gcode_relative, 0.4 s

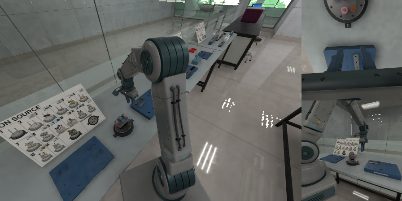R 521 55 164, 1 0 -100, 85 53 0, 36. Base. Camera -1 120 698, 65 -26 -71, -37 -93 0

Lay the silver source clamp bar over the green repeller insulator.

G91 G1 X51.9 Y-67.4 Z-32.8 A0.2 B0.2 C1.5 S36.0
